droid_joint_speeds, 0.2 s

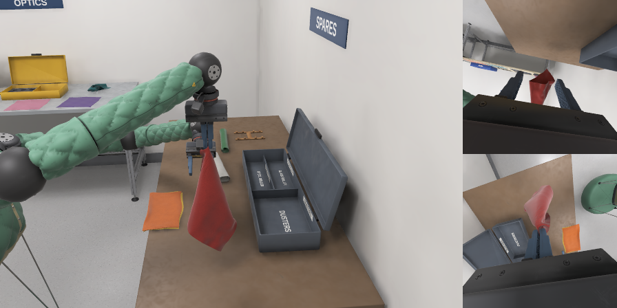R joints 123 29 -101 65 114 -106 -53, 904 -216 1243, 0 1 -100, -100 1 0, 3. L joints 77 39 -60 89 119 -68 -46, 867 68 1012, -2 -85 -53, 100 -2 0, 65. Torso joints 495. Base. Camera 928 -1254 1686, 4 91 -42, 100 -5 -2

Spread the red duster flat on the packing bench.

[0.01, 0.00, -0.01, 0.02, -0.03, 0.02, 0.07, 0.95, 0.00, 0.00, 0.00, 0.00, 0.00, 0.00, 0.00, 0.41, 0.000, 0.000, 0.000, 0.00]
